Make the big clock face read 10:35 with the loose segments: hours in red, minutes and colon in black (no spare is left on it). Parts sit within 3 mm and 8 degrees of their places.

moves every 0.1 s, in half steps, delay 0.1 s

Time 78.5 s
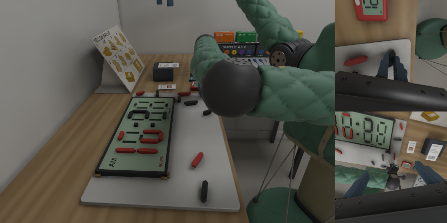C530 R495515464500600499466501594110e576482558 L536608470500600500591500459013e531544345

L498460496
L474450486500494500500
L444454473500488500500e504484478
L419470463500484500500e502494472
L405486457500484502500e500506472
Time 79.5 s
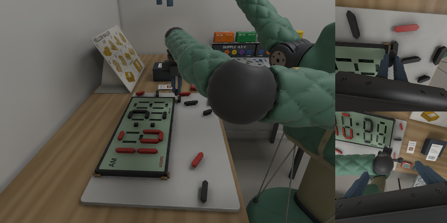C530 R495515464500600499466501594110e576482558 L503598456501600500597499477013e532541333

L401498454500484502500e498514498
L419506463500484502500e496518506
L440512471500486502500e496518508
L468508484
hold
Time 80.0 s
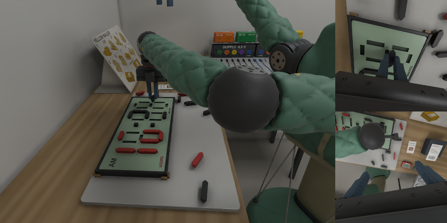C530 R495515464500600499466501594110e576482559 L479600446501600500600499491013e532543330

hold
L504496500
hold
hold
L502508498
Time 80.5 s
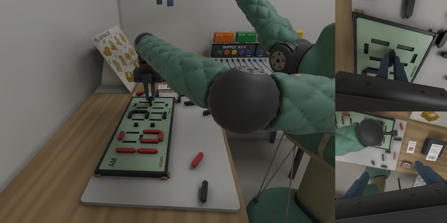C530 R495515464500600499466501594110e576482559 L478601445500600500600500492013e532544330

L502516498
L502518500
L502512500
L502510500
L502510498
